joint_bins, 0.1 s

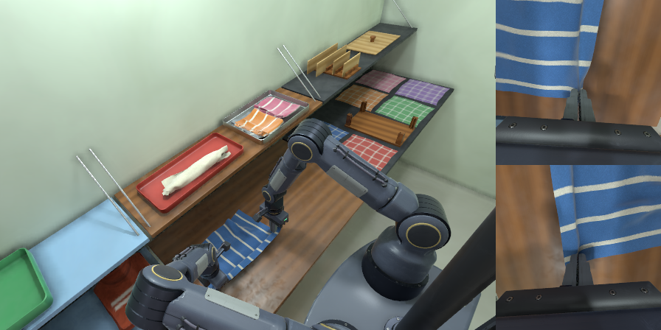R joints -19 69 -24 92 16 24 -96, 489 -124 43, 0 7 -100, 100 0 0, 1. L joints 19 64 20 94 -62 39 -46, 488 181 50, 0 -7 -100, -100 0 0, 2. Torso joints 590. Base. Camera 53 343 1013, 55 -48 -69, -72 -69 -10

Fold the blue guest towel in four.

129 129 129 129 128 126 128 0 128 129 127 129 126 126 130 5 128 128 128 128
